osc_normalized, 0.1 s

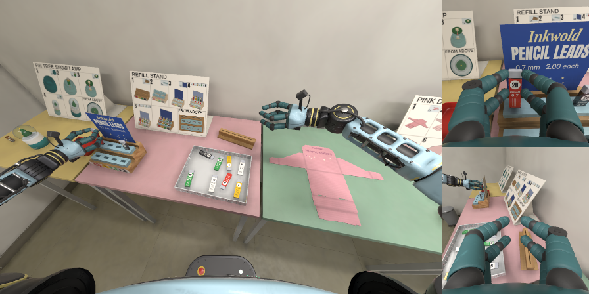R 575 -156 249, 43 86 -26, 90 -43 5, 16, tips 19 -16 131, 19 16 131, -19 16 132, -19 -16 131. L 577 552 136, 96 -22 -18, -23 -97 -4, 18, tips 19 17 131, 19 -17 131, -19 -17 131, -19 17 131. Base. Head 1 49. Camera 131 2 583, 65 1 -76, 1 -100 0

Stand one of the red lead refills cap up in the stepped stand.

[0.000, 0.000, 0.000, 0.000, 0.000, 0.000, 0.71, 0.000, 0.000, 0.000, 0.000, 0.000, 0.000, 0.000, 0.000, 0.000, 0.000, 0.000, 0.000, -0.003, 0.001, -0.015, -0.015, -0.027, 0.000, 0.95, 0.000, 0.000, 0.000, 0.000, 0.000, 0.000, 0.000, 0.000, 0.000, 0.000, 0.000, 0.000, 0.000, 0.000, 0.000, 0.000, 0.000]
